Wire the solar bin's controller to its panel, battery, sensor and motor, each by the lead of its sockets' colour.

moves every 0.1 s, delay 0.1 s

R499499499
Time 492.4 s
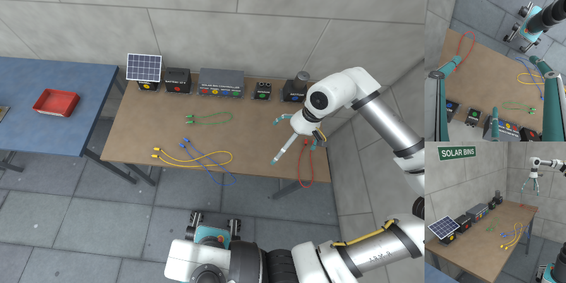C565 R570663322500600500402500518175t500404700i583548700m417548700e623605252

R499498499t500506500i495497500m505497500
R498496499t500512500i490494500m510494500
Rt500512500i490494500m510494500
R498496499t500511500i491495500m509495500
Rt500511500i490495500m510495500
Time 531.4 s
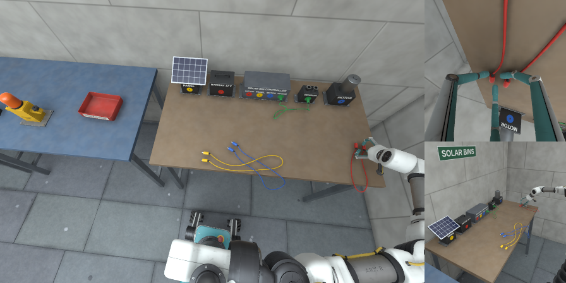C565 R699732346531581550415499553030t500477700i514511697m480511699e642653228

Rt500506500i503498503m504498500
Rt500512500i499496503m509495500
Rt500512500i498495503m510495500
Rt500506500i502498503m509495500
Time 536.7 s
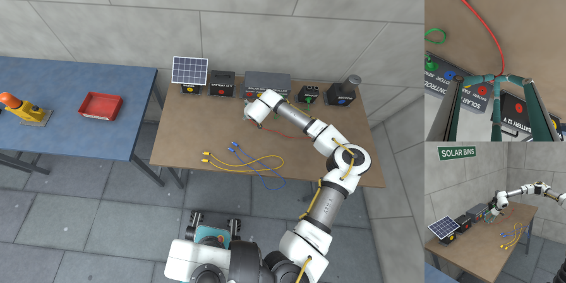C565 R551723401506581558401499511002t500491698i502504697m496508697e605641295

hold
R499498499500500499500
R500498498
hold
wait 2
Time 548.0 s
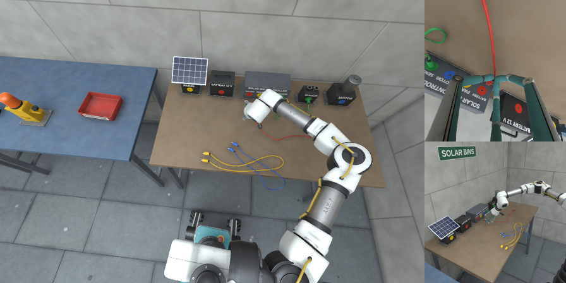C565 R551723401506581558401500510001t500491697i502504696m496506697e604639295

R504498534495491501500
R504498535495492501500
R503498532
R502499525499497500500
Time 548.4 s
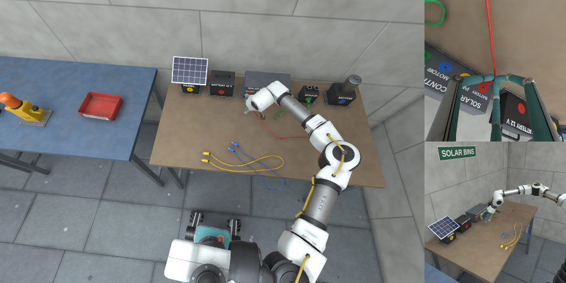C565 R552723412500585553400499501001t500491697i502504696m496506697e600643298

R501498518t500530487
R500499512
R500498509
R500498506
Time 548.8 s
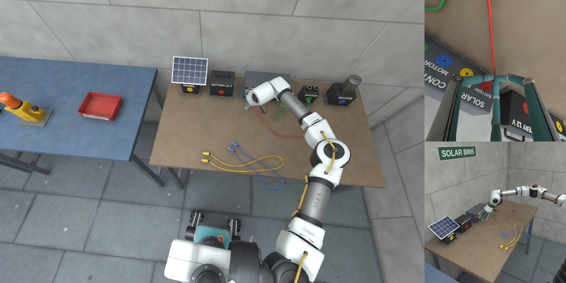C565 R553723418499585553400499499001t500491697i502504696m496506697e595646302

Rt500529487
hold
Rt500533484i466478477m537474474
Rt500538481i461475472m542471469
Rt500542478i456472467m547469464
R499499501
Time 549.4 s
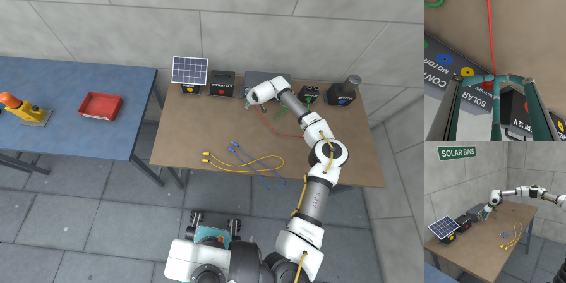C565 R553723419499585553400499499001t500491697i502504696m497506697e594647302

R499499505
R499498510t500541478
R500498515i457473468m546469465
R501498518
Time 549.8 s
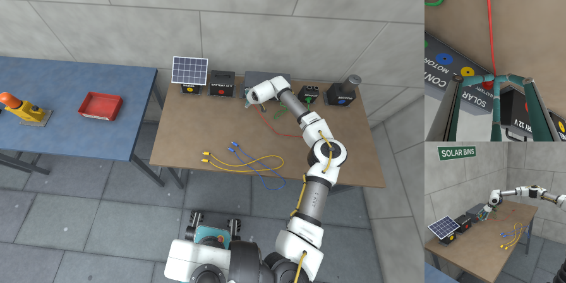C565 R553723421499585553400500499000t500491697i502504696m497506697e593647303

R500498515i456472467m546468464
R500497514t500542477i454471465m548467462
R500497510i454470464
R500498506t500543477
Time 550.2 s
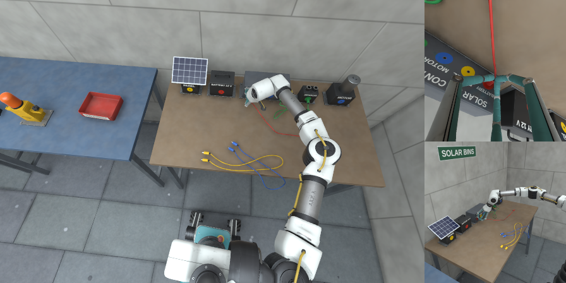C565 R553724423499586551400499500001t500492696i502505696m497507697e590649306

R500498505
hold
Rm548467461
hold
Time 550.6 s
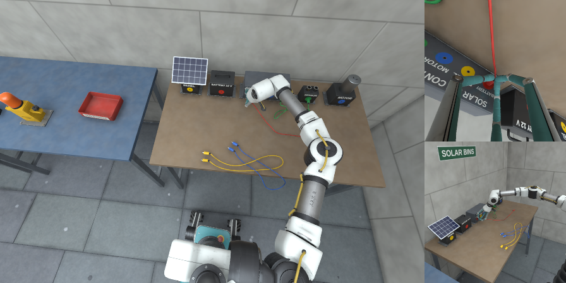C565 R553724422499586552400499500001t500492696i502504696m497507697e591648305

hold
R499498501
R498498496
R498498495
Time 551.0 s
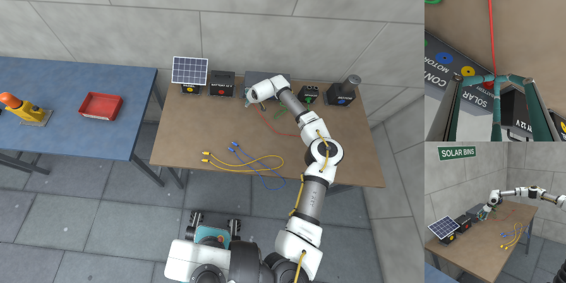C565 R553724422499585552400500500001t500492696i502504696m497507697e591648305

hold
Rt500540478m548469462
Ri454472465
Rt500539479m547469463
hold
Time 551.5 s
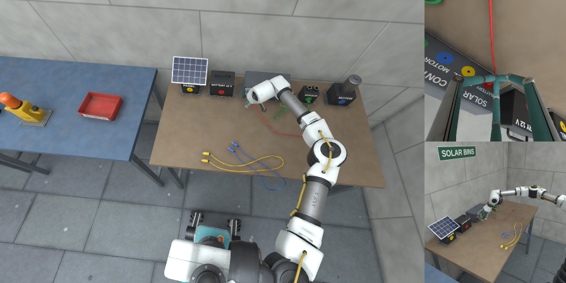C565 R553723421499585553400499499000t500494695i503503696m498505697e593647303

Rt500535482i458474470m543472468
R498499497t500517493i478486487m523483486
Rt500496502i503500500m497498499
Rt500488504i513506503m487504502
Rt500486504i514507503
Rt500487504i510506503m490505503
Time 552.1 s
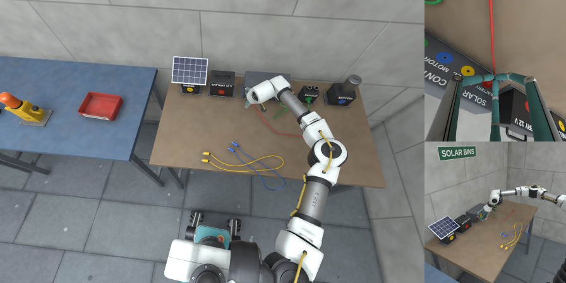C565 R553723420499585553400499499011t500486698i510506698m491506697e594647303

Rt500497501i503502501
Rt500502500
Rt500503499
R499498498
